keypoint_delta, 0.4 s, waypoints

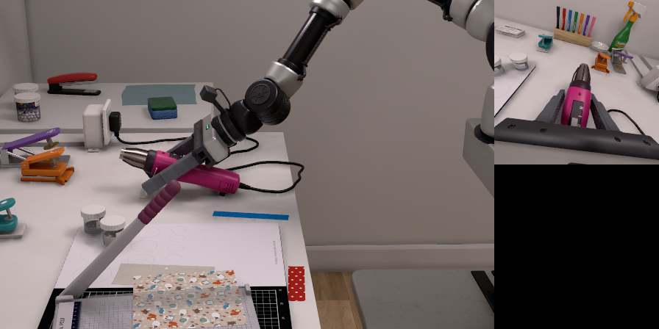R -188 595 1489, -83 56 -1, -6 -8 99, 60. Camera 628, 0 36 93, 100 0 0

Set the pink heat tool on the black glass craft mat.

R499500500502503482500500518
